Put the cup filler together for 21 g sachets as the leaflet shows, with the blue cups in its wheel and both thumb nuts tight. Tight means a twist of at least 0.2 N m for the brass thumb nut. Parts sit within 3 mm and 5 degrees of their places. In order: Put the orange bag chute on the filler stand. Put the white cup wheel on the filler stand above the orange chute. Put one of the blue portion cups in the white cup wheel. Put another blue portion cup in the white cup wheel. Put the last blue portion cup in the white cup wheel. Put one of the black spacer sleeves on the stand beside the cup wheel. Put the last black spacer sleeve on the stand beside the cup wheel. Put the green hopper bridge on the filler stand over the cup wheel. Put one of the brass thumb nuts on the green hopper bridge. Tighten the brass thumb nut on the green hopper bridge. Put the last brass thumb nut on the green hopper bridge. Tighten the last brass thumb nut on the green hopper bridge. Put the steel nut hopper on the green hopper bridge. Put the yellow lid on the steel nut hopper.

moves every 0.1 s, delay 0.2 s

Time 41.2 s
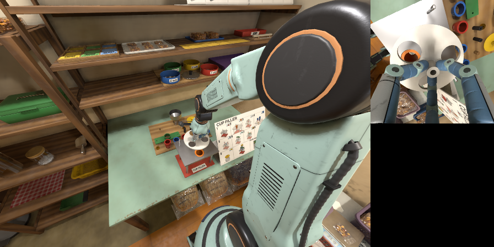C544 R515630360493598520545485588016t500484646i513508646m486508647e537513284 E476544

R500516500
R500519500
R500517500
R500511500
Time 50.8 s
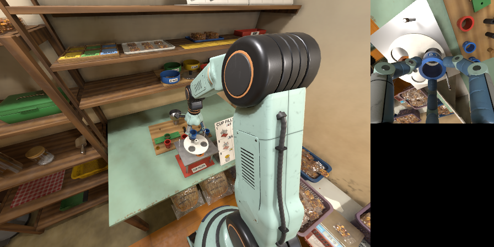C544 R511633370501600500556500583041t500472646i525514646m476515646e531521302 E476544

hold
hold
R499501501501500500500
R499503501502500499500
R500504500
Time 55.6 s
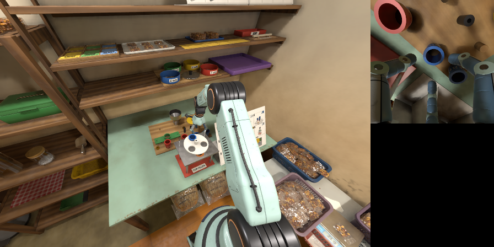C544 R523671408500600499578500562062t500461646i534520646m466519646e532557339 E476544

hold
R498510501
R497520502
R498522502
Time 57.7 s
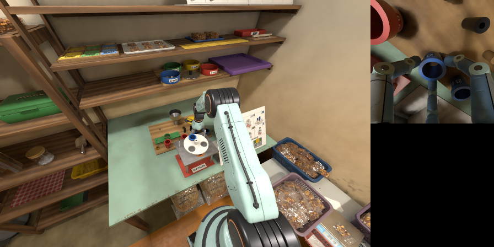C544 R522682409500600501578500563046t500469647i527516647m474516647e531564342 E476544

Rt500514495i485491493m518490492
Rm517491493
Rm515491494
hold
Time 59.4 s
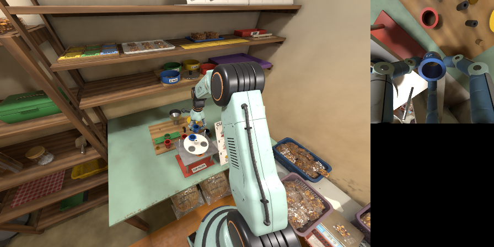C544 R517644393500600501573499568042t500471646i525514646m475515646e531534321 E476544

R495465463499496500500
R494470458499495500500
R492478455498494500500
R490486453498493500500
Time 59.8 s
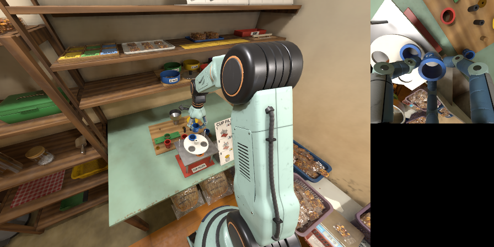C544 R515628377500600501569499573042t500471646i525514646m475514646e533521303 E476544

R488497452498492500500
R488506453498492500500
R493515466499493500500
R498519479499495500500
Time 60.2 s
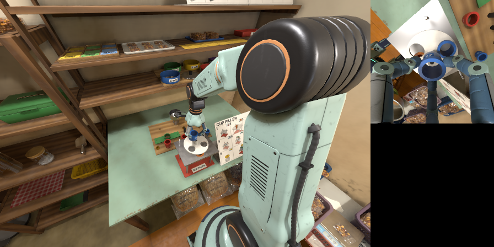C544 R510626356500600500560500580042t500471646i525515646m475514646e534514289 E476544

R501517491
R501512497
R500508499
R500505500
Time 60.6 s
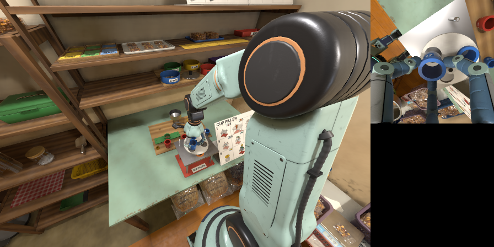C544 R510633350500600499557501582042t500471646i525515646m475514646e533514288 E476544

hold
hold
hold
R498501502501500500500
R497501503502500500500
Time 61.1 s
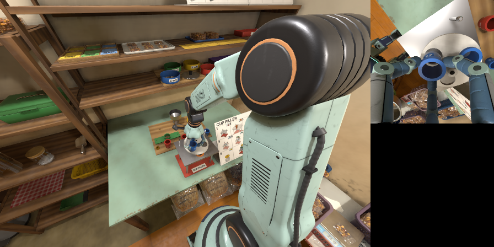C544 R510634350500600499557501582042t500471646i525515646m475514646e533515289 E476544

R498500502
R499499500501500500500
R500500500
hold
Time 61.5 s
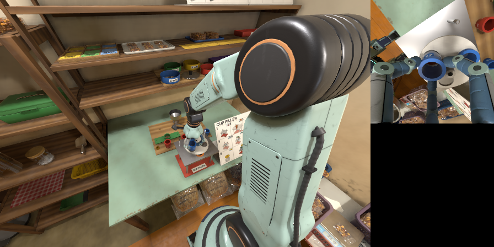C544 R509634351500600501557499582042t500471646i525515646m475514646e532515289 E476544

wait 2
R501501500499500499500
R501502500498500498500
R500503500498500498500
hold
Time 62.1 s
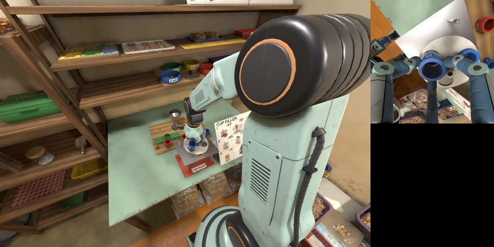C544 R509635351501600500557500582042t500471646i525515646m475514646e532515290 E476544

R500504499
R500506499
R500504500
hold
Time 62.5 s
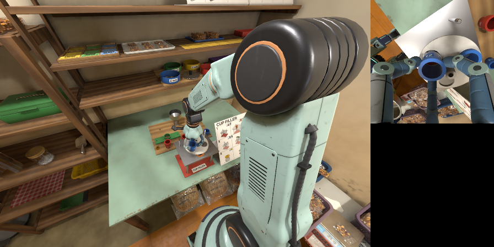C544 R509637351502600499557500582042t500471646i525515646m475514646e531516292 E476544

hold
hold
R500508500501500501500
R500514500502500503500
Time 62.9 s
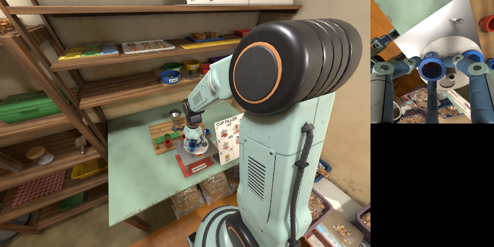C544 R509637351502600499557500582042t500471646i525515646m475514646e531516292 E476544

R500512500
R500506500
Ri486491494
hold
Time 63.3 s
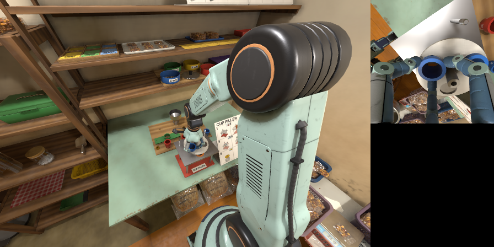C544 R509642351499600500557500582042t500471646i525515646m475514646e531517294 E476544

hold
R500499500t500506498i492496497m507495497
Rt500501500i499500500m500500501
R500499500t500498500i502501500m498501500
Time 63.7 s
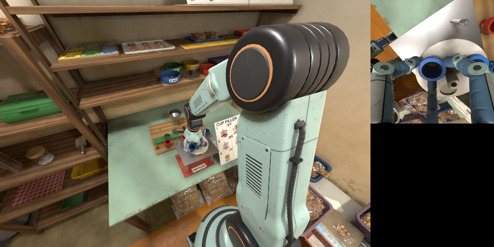C544 R509642351499600500557500582042t500470646i525514646m475514646e531517294 E476544

Rt500496500i503502500m497502500
Rt500496500i503502500m497502500
Rm497501500
Rt500498500i503502500m497502500
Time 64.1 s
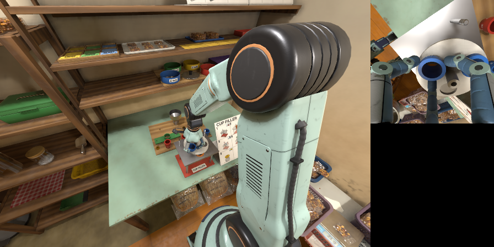C544 R509641351499600500557500582050t500467646i528516646m472516646e531517294 E476544

hold
R500499500t500496500i504502500m496503500
R500492500
R501485501
R506484506501504500500
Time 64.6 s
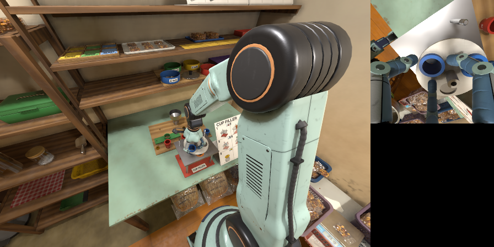C544 R509640351499600500557500582059t500462646i532519646m468519646e531516293 E476544

R512485513501509501500
R515486527502510501500
R516487539504508501500
R514490544505506500500
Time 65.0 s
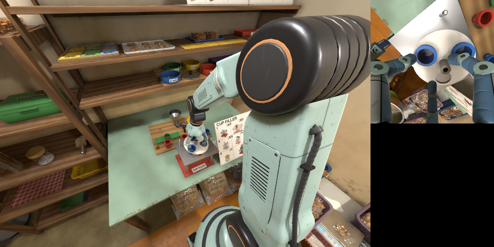C544 R513633358498600503565499576061t500461646i533519646m467519646e534515292 E476544

R514492546505505500500
R514494546504505500500
R516497545502506500500
R517506544501506500500
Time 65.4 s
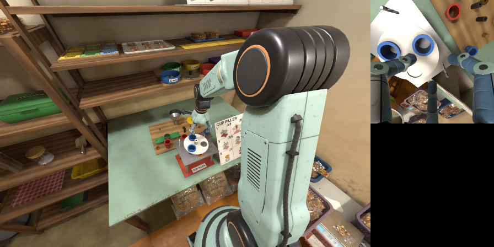C544 R520629378498600509571495570061t500461646i533519646m467520646e535519301 E476544

R517516541500506500500
R516525537499506500500
R516531534499506499500
R517535531499505499500
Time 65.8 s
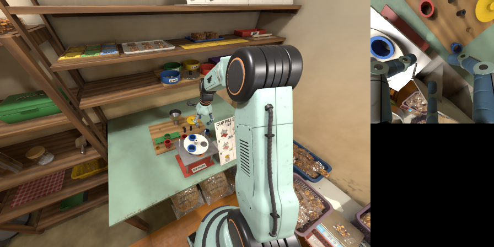C544 R527635396499600507577496563061t500461646i533519646m467520646e536529316 E476544

R516537527499504500500
R516538525499504500500
R517540523498504500500
R518540521498504500500
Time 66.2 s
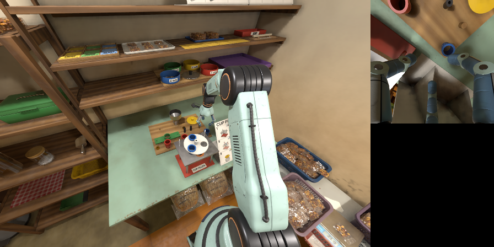C544 R534651408500600505582498557061t500461646i533519646m467520646e539544331 E476544

R518540519498504500500
R514534515499504500500
R511526510499503500500
R506514504
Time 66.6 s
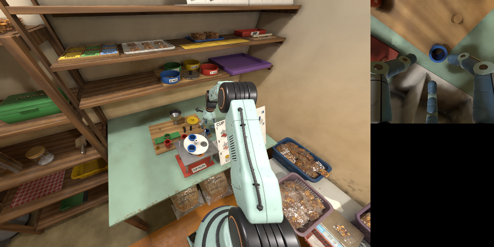C544 R542668416500600500585500552061t500461646i533519646m467520646e542560341 E476544

R502505501
hold
hold
R498509501500500499500
R498519502
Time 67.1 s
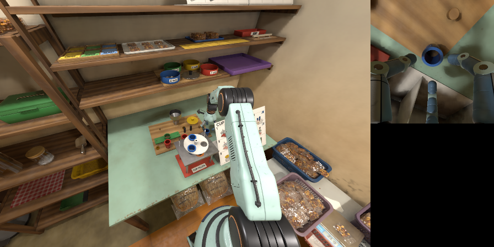C544 R543671418500600500586500551061t500461646i533519646m467520646e543563343 E476544

R498522502
R499519501
R500514499
R500509500
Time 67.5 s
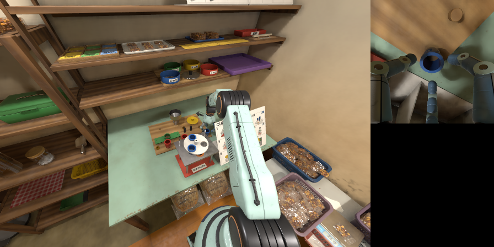C544 R543679418501600500586500551061t500461646i533519646m467520646e543569345 E476544

R500505500
hold
hold
Rt500504500i497498500m504498500
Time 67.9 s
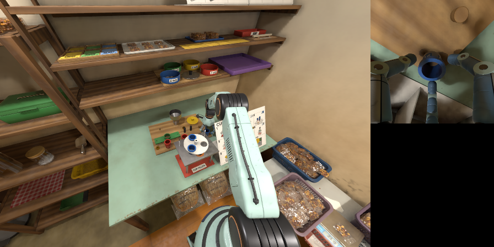C544 R543682418500600500586500551061t500461646i533519646m467520646e543571346 E476544

hold
Rt500504500i497498500m504498500
Rt500504500i497498500m504498500
Rt500504500i497498500m504498500
Rt500504500i497498500m504498500
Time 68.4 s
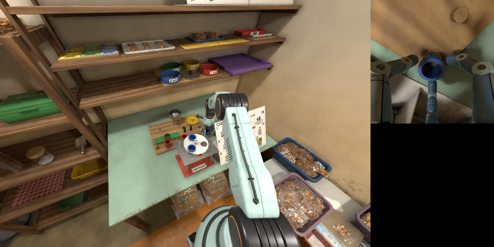C544 R543682418500600500586500551053t500466646i530517646m470518646e543571346 E476544

Rt500504500i497498500m503497500
Rt500504500i497498500m503497500
Rt500499500i497498500m501499500
Rt500501500i500501500
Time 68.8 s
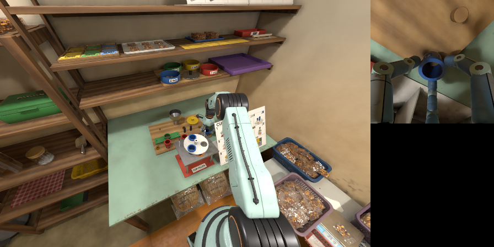C544 R543682418500600500586500551045t500469646i526515646m474515647e543571346 E476544

Rt500505498i494497498m507496497
Rt500511497i488494496m513492495
Rt500514496i484491494m517490493
Rt500513496i485491494
hold
R500499500
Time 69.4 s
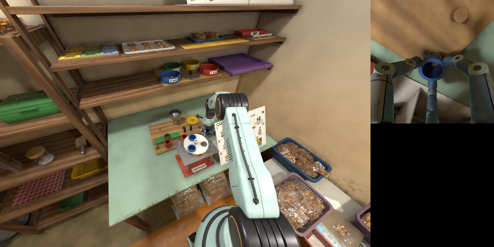C544 R543682418500600500586500551041t500472646i525514646m476514646e543571346 E476544

R500495500
R500490499m515490494
R497481494500499500500
R494472488499497500500
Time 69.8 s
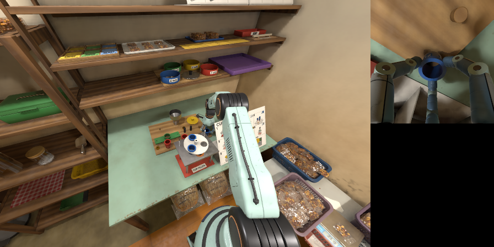C544 R543680418500600500586500551041t500472646i525514646m476515646e543569345 E476544

R491462482499496500500
R490456478499495500500
R490454477499495501500
R489453476499495501500
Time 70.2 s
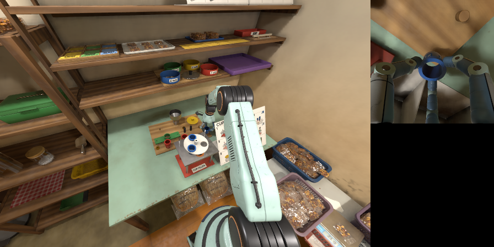C544 R540667412501600500583500555041t500472646i525514646m476514646e541554338 E476544

R488453476500493500500
R488454476501492500500
R488455476501491500500
R488455474501490500500
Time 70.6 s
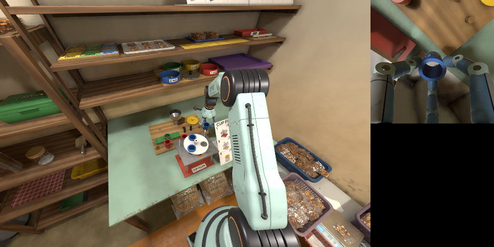C544 R535646402500600501578500563041t500472646i525514646m476514646e539537325 E476544

R489457469501489500500
R491462464501490500500
R494475458500492500500
R496489452499493500500
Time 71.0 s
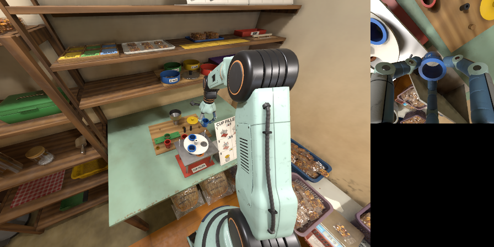C544 R530628389500600504567497574041t500472646i525514646m476514646e538523308 E476544

R497505450498494500500
R496516454497495499500
R495519462497496499500
R495517473497497500500
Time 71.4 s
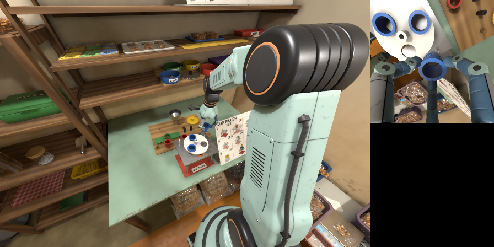C544 R528625369500600503560498580041t500472646i525514646m476514646e538516293 E476544

R498513486
R500511496
R500508500
R500505500
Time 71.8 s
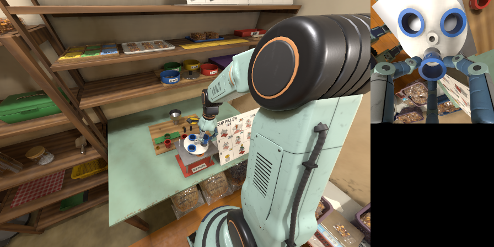C544 R527632359500600500557500582041t500472646i525514646m476514646e538515292 E476544

hold
R500501500
hold
hold
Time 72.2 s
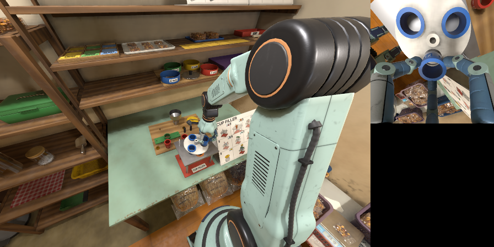C544 R527634359500600500557500582041t500472646i525514646m476514646e537516293 E476544

R499501501
R499503501
R500504501
R500503500
R500504500
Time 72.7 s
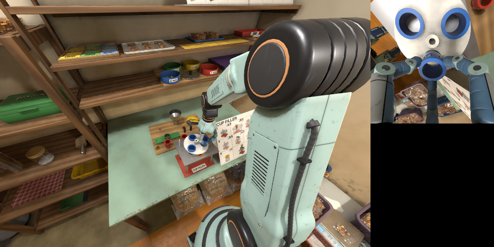C544 R527635359500600500557500582041t500472646i525514646m476514646e537516294 E476544

R500506500
R500504500
hold
hold
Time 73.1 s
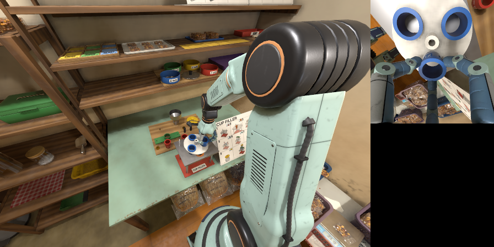C544 R527637359500600500557500582041t500472646i525514646m476514646e537517295 E476544

R500507500
R500514500501500501500
R500512500
R500506500500500501500
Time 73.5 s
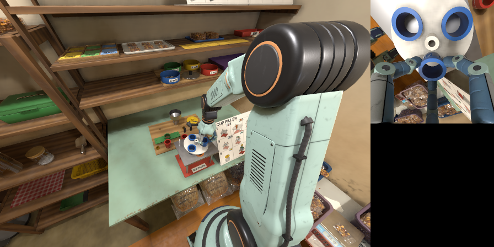C544 R526639359500600500557500582041t500472646i525514646m476514646e537517297 E476544

hold
hold
hold
Rt500506498i493495498m507495498
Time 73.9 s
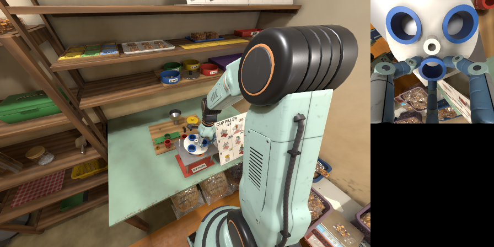C544 R526642359499600500557501582041t500472646i525514646m476514646e537518298 E476544

R500499500t500501500i499500500m501500500
Rt500498500i502501500m498501500
Rt500496500i503502500m497502500
Rt500493500i506503500m494503500
hold
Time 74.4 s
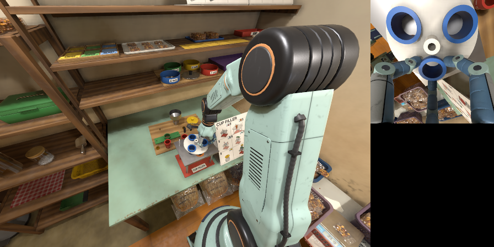C544 R526641359499600500557501582045t500470647i527515646m474515647e537518298 E476544

Ri503502500
hold
R500499500
R500492500
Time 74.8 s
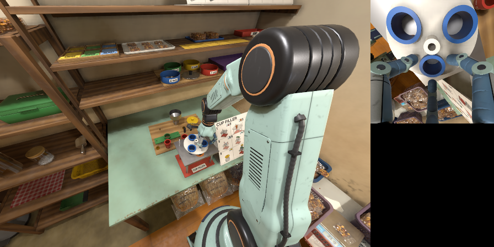C544 R526641359499600500557501582057t500464647i531518646m469518647e537518298 E476544

R500485501500499500500
R502480508499497499500
R503478518499496499500
R497480531502499500500
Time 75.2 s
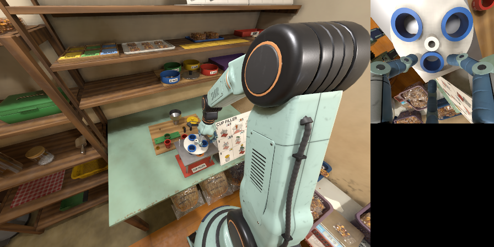C544 R527635361499600500555501584057t500463647i531518646m468518647e537517295 E476544

R490484542506503501500
R484493546507506502500
R481502547507506502500
R481512545505505501500
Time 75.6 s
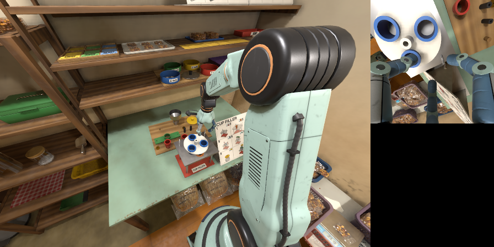C544 R523629377498600506558496582057t500463647i531518646m468518647e536520301 E476544

R481519543503503501500
R481525541501502501500
R481529540500502500500
R481532538500502500500
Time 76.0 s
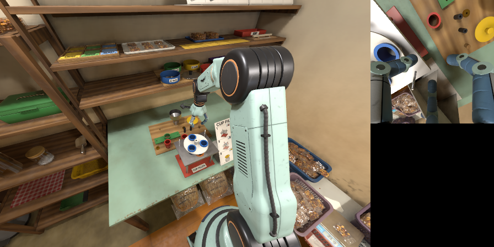C544 R515636396497599510562494578057t500463647i531518646m468518647e532530316 E476544

R481533536500503501500
R482536534499504500500
R482538531498504500500
R482541526497503500500
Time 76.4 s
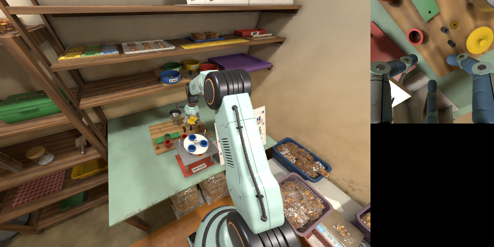C544 R507650412498600508565496575057t500463647i531518646m468518647e526548332 E476544

R484542522496503499500
R488538516496503499500
R491530511497502499500
R495515505
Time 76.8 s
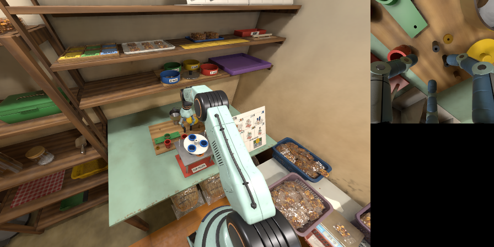C544 R500667422500600501569500572057t500463647i531518646m468518647e522572343 E476544

hold
R500500500
hold
R500502501t500506500i495497500m505497500
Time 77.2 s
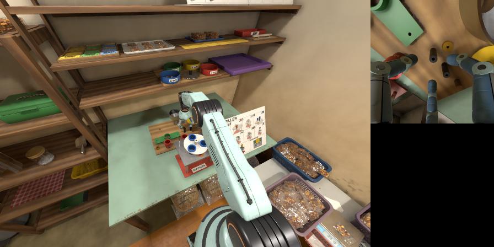C544 R499671423500600500570500572057t500463647i531518646m468518647e521578345 E476544

R500509502500501500500t500502500i498499500m502499500
R500518502500501501500t500506498i493496498m508495497
R500521502t500505500i496498500m505497500
R500519501m504498500
